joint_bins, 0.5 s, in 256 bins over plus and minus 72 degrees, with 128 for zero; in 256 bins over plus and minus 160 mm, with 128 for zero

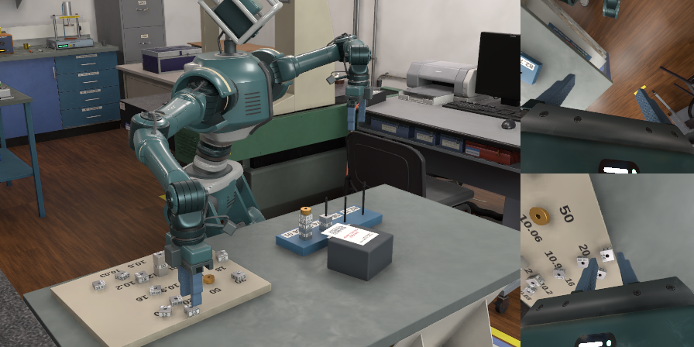R joints 73 86 -86 48 -82 80 -98, 303 -740 61, -1 0 -100, 85 -53 -1, 36. L joints 109 48 -95 118 -74 92 -110, 381 169 209, 0 0 -100, 0 100 0, 110. Torso joints 405. Base. Camera 879 -1665 678, -39 86 -32, 91 41 -1

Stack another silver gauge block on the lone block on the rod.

121 125 125 124 135 121 127 83 128 128 128 128 128 128 128 255 128 128 128 128
